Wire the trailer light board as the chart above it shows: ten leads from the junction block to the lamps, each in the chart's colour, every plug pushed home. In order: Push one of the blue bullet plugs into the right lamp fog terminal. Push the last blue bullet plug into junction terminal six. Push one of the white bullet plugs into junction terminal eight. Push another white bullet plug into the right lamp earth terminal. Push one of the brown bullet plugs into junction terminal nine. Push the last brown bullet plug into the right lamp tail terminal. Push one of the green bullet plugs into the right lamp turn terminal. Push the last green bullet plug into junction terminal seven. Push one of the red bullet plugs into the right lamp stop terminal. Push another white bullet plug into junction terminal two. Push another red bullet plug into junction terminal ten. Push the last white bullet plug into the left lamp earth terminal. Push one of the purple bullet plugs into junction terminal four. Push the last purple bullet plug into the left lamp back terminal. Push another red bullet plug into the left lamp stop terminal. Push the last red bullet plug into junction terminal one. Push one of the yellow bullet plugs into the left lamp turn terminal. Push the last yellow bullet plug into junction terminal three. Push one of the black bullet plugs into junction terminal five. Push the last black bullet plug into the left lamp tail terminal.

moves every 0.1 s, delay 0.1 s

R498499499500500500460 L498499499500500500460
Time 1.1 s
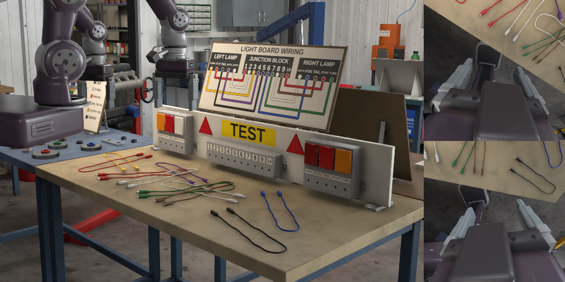C511 R474551621500600500591500458094e432443599 L410560684500600501590500457094e366456655

R490501504499499500460 L489500499500501500460
R477505511499497500460 L474500499499502500460
R461509519497493501460 L457500500498503501467
R449512525494490502500 L445500500497505502500
R444514529492489503500 L439501500496506502500
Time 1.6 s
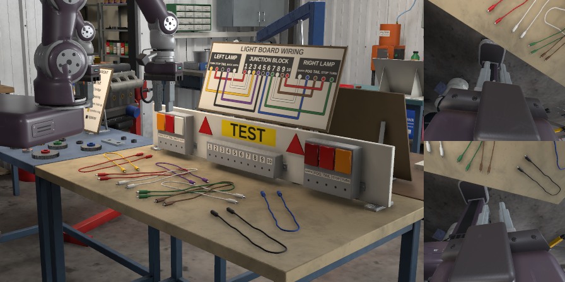C511 R463555627499600496593500464021e429443601 L397560684500600499589500454021e360453656

R444515530492488503500 L437501500495507503500
R452514525494489503500 L437501499495508504500
R464510517496492503500 L438501499495508504500
R478505510499496502500 L438501498495507504500
L437501498496507505500
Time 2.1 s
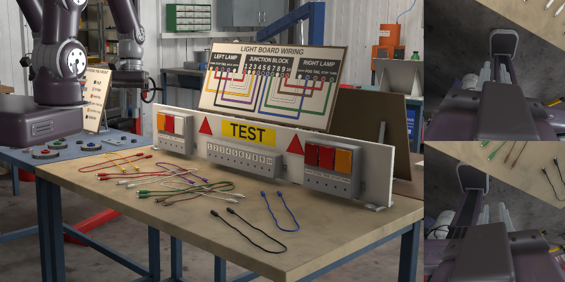C511 R440561639498598482598499481021e423446615 L365561685495599490582499442021e346448657

L446501498497507504500
L460500499498505503500
L476499499499503503500
hold
R500500499
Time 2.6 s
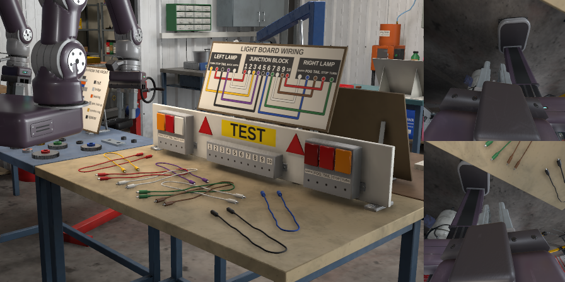C511 R438561640497599483598500482021e423447616 L343562684489599487576499436021e335446659

hold
L499500499500500500500
R499499499
hold
R499498499
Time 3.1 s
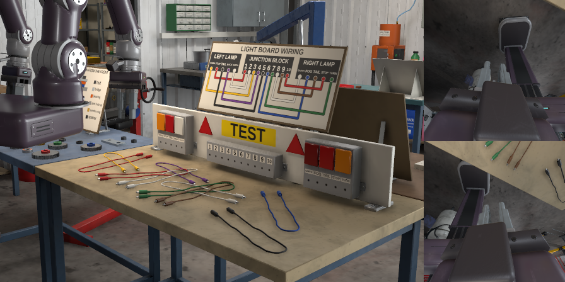C511 R438562640497599483598500482021e423447616 L343562685489598487576500435021e335446659

hold
L500499499
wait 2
B501499499
B507496493
B517490482
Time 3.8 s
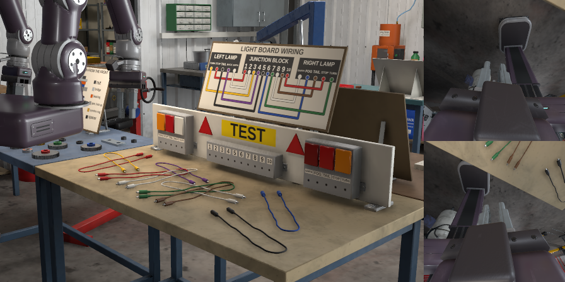C511 R438561640497599483598500482021e423447615 L344562685489598487576500435021e336446659

B528482469
B538476459
R506502502 B546471450
B551467444
B554464442
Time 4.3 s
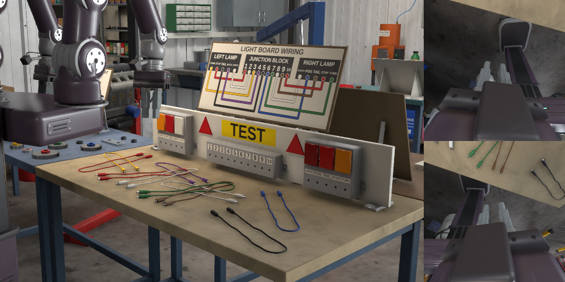C511 R459561639495599484595500470021e441447617 L370562695487598488568500427021e360446671

B553465442
B550468445
B544471451
B537476460
B527483472
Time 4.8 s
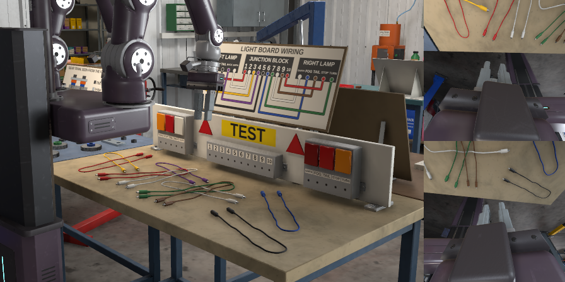C511 R495561633492599485587500451021e472446615 L420562706485598491552500414021e403446684

B516491484
hold
hold
hold
hold
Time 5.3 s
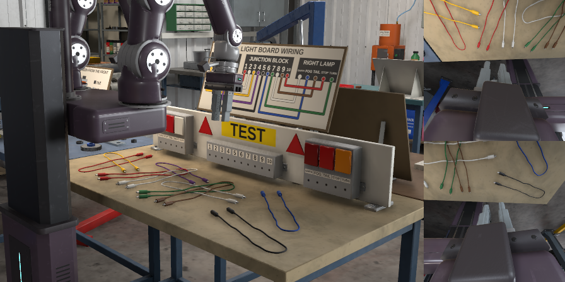C511 R504561630491599486584500446021e480446613 L433562707485598492547500412021e416446686

hold
hold
hold
hold
hold
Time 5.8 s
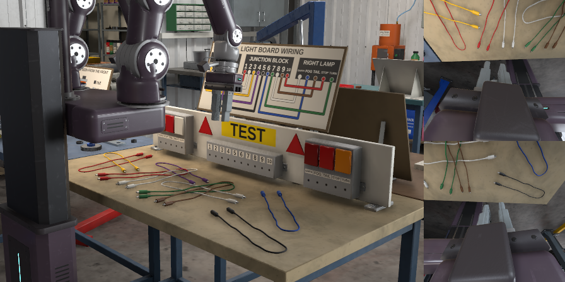C511 R505561630491599486584500447021e481447614 L433562707484598492547500412021e416446686

hold
hold
hold
hold
hold
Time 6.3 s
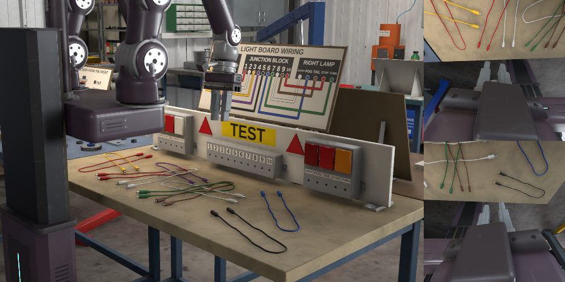C511 R504561630491599486584500447021e481446614 L433562707485598492547500412021e416446686

R513497506503500498500
R528496514506499496500
R540504522512495493500
R545515526517491490500
R541522524517488490500
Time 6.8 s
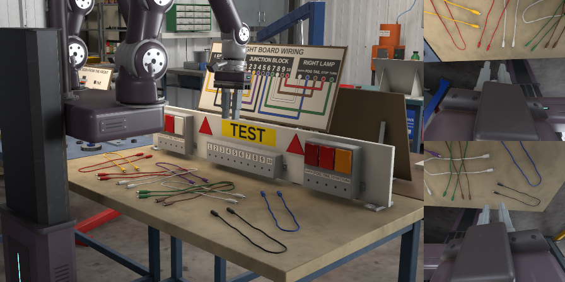C511 R514562636496600495586501449021e484448614 L433562707485598492547500412021e416446686

R533524519515487492500
R526524515512487494500
R523525512510488495500
R523529514510487495500
R525534516510486496500
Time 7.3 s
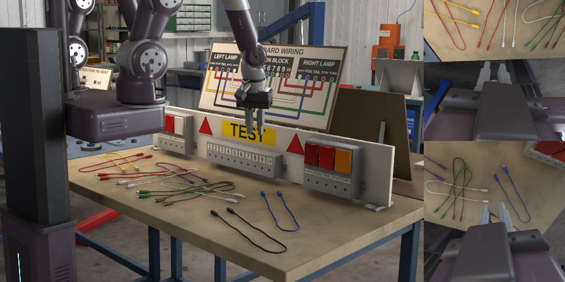C511 R532575646505598520595501469021e498459617 L433562707485598492547500412021e416446686

R528539518510486497500
R528543519510486498500
R527546520509486498500
R525545520507487498500
R517536517505490499500
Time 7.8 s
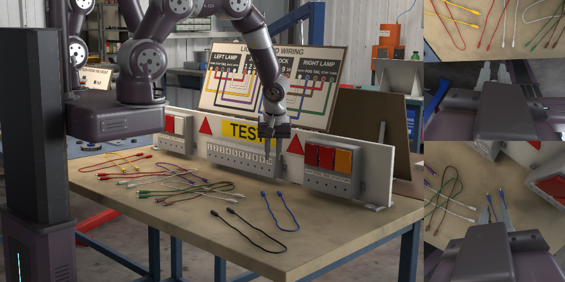C511 R546597656501593536600501495021e512484619 L433562707485598492547500412021e416446686

R509525513503494499500
R502512507
hold
R499499500
hold
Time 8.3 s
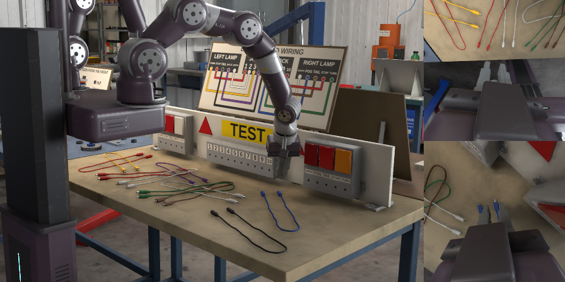C511 R551608662498591540600500505021e518498621 L433562707485598492547500412021e416446686

R500502499
R499511497
R499521494499499500500
R499527494
R499528496
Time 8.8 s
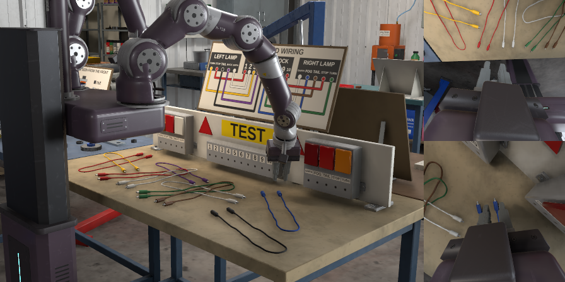C511 R551613661497592540600500506021e519502621 L433562707485598492547500412021e416446686

R499523498500500499500
R499516499
R499509500
R499504500
R499502499
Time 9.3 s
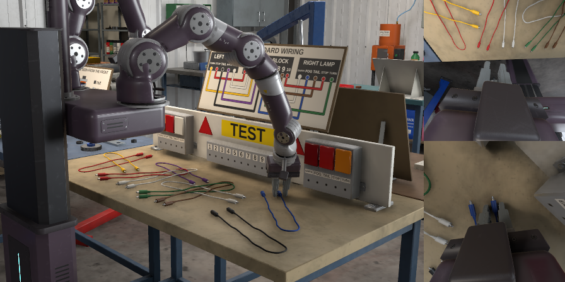C511 R551624660498592540600500506021e520512621 L433562707485598492547500412021e416446686

R499502499500500500479
hold
hold
hold
hold
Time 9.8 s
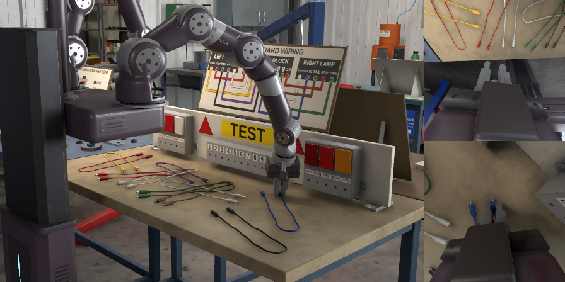C511 R551624660497592540600500506011e520512621 L433562707485598492547500412021e416446686

hold
R501486499
R503469497500502499500
R508454490500511500500
R513449480500522501500 L498499499
R519461473501533500500
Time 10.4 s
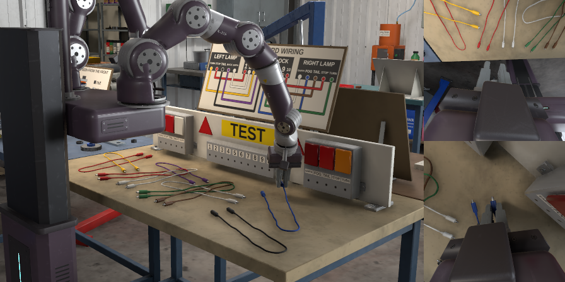C511 R554611657503592540600499495011e517497617 L433562707484598492547500412021e416446686

R524481471501541500500
R531501472501545500500
R533515476500542500500
R526521488500528500500
R517518499500514499500
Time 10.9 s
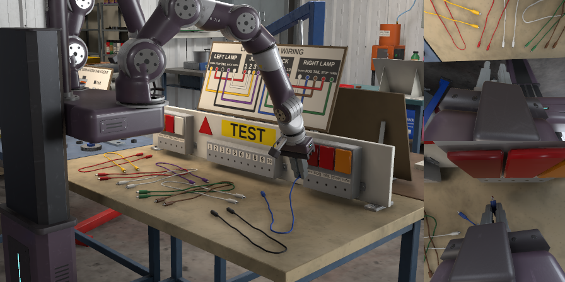C511 R567607645526591531576501435011e517495614 L433562707485598492547500412021e416446686

R507510503
hold
R499498500
hold
hold
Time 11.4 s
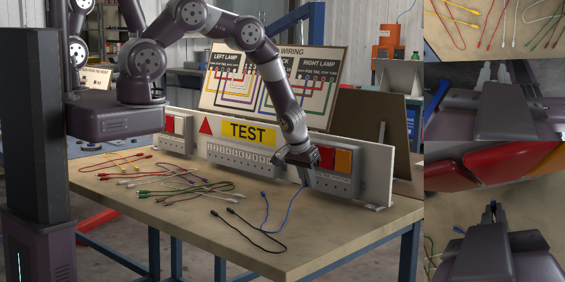C511 R572612645530591528568500426011e519501615 L433562707485598492547500412021e416446686

hold
hold
hold
hold
hold
R498501506
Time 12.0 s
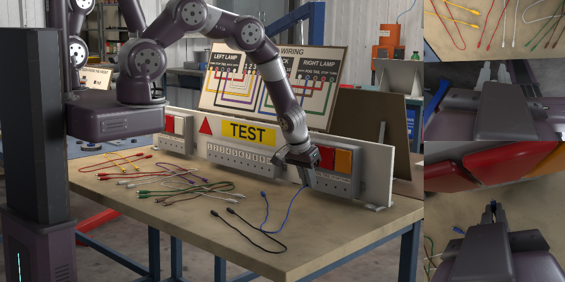C511 R572612645530591528568500426011e519501615 L433562707485598492547500412021e416446686

R498502512
R501501512
R505499509
R505499506500500500500
R505499505
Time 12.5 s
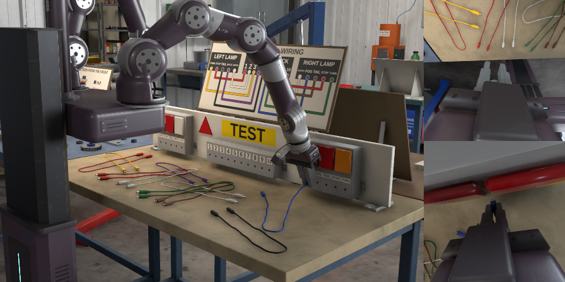C511 R573613650530591528568500426011e520502618 L433562707485598492547500412021e416446686

R506498506
R507497507
R509495509
R510493509
R510496509
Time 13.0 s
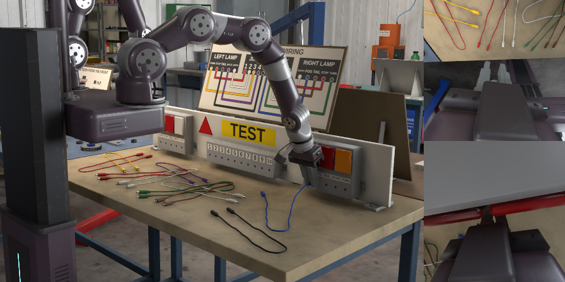C511 R575613652529592526567500426011e524502621 L433562707485598492547500412021e416446686

R509500508
R509501508
R507501506
R502499502
R498497498
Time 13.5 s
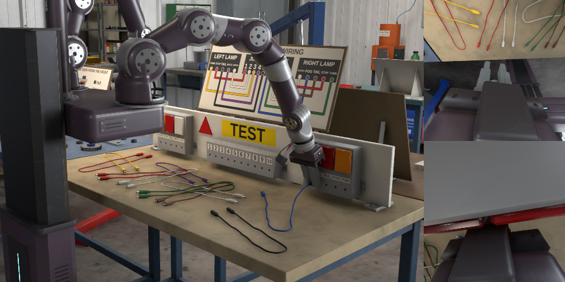C511 R576614652529592527568500426011e525503622 L433562707485598492547500412021e416446686

R497496498
hold
hold
R497496499500500499513
hold
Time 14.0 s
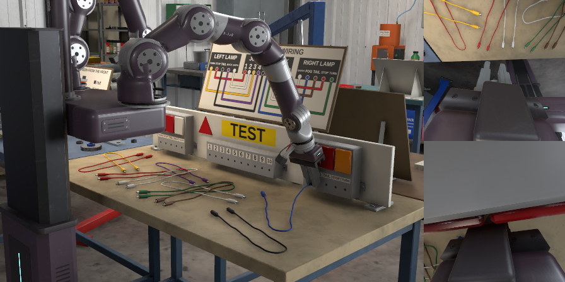C511 R576614652530591527568500426014e523502621 L433562707484598492547500412021e416446686

R498497499
hold
hold
hold
hold
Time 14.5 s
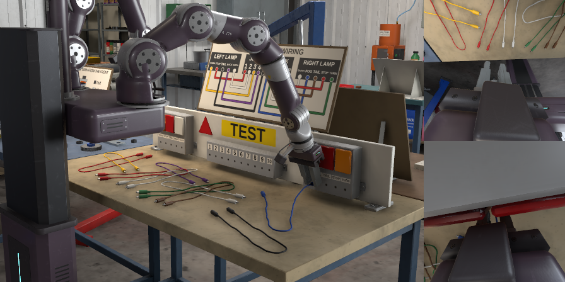C511 R575613652530591527568499426024e523502621 L433562707485598492547500412021e416446686

hold
R494487497500500500497
R487477494500498501500e494475496 Le501501501
R471474495499490502500e489469495
R457478498497480503500e485472496
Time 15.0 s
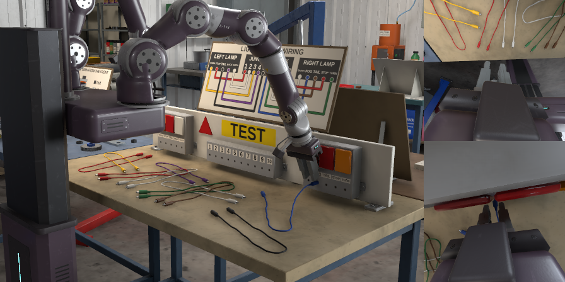C511 R572607651529591528570500428021e521497620 L433562707484598492547500412021e416446686

R452487505495471504500e490477503 Le500501500
R451496512493464505500e497484512 Le500502500
R451502517491461504500e498490519 Le500502500
R454504518491462503500
R465509517494471502500
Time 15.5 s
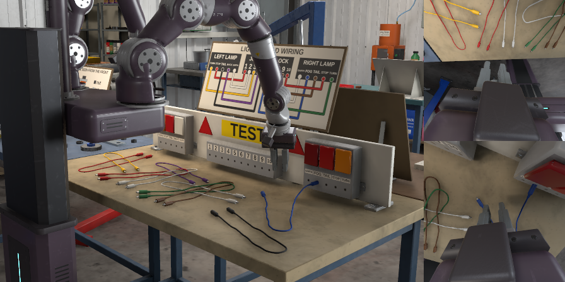C511 R546603657505596526599499485021e515486625 L433562707484598492547500412021e416446686

R479512513497483501500
R489509507499492501500
hold
hold
hold
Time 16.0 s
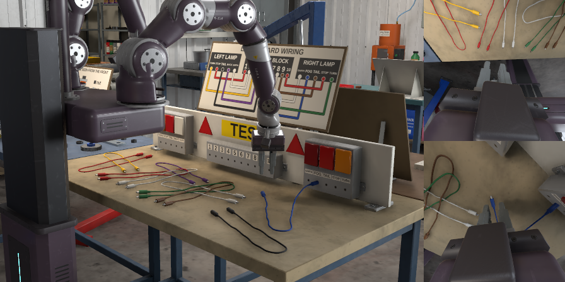C511 R541607661500597524600500501021e515489629 L433562707485598492547500412021e416446686

R496512496500498500500
R492526493500496500500
R493533494500496500500
R495533496500497500500
R497526497
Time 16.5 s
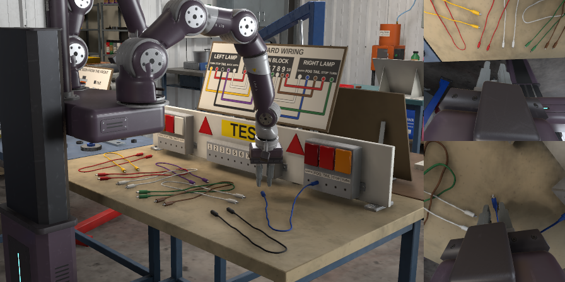C511 R538618659498597524600500506021e516496629 L433562707485598492547500412021e416446686

R499518499
R500510500
R499505499
R499502499
hold
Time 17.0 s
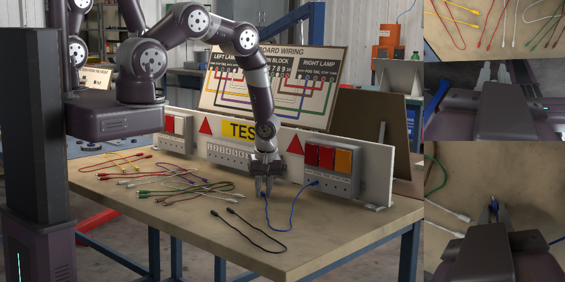C511 R538625658498597524600500507021e517505630 L433562707485598492547500412021e416446686

hold
R499502499500500500479
hold
hold
R500499500
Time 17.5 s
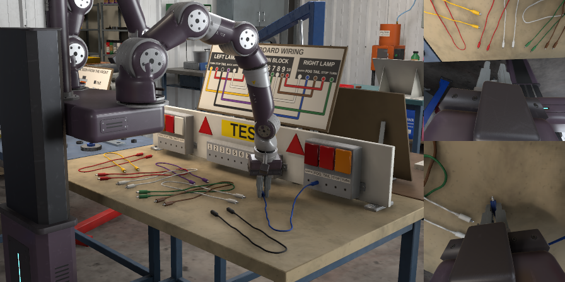C511 R538625658498597524600500507011e517505630 L433562707485598492547500412021e416446686

hold
hold
R499499499500500500510
hold
R499499500500500500480
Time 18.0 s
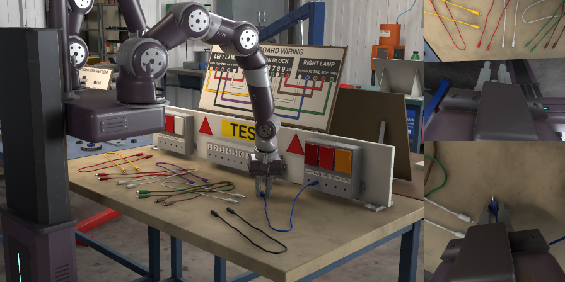C511 R538625658498597524600500507021e517505630 L433562707485598492547500412021e416446686

R500500500
hold
R499500499
hold
hold
hold
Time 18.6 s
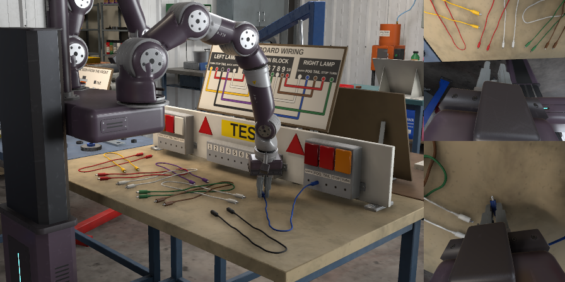C511 R538625658498597524600501507011e517505630 L433562707485598492547500412021e416446686

hold
R498486501
R497472503499500499500
R494463509497500499500
R490464514494500500500
R489471517491500500500
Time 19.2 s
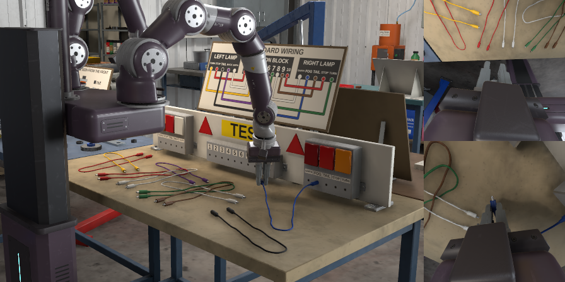C511 R537614661499598521600499506011e515496631 L433562707484598492547500412021e416446686

R489479518490500500500
R487484522489500500500
R485485527489502500500
R480487535492512500500
R475490543496523500500
